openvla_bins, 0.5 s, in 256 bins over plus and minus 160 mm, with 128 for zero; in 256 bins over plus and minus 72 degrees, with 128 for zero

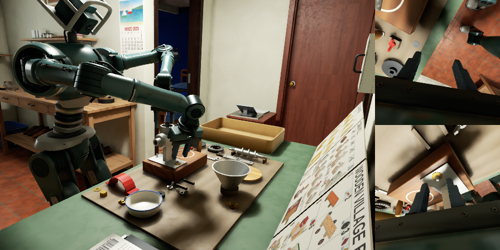R -28 107 905, -23 78 58, -86 11 -49, 34. L -108 6 1147, -3 96 27, -95 -11 28, 62. Base. Camera 450, 3 -96 -27

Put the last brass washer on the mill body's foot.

129 124 125 128 128 128 80 128 128 128 128 128 128 146 128 128 128
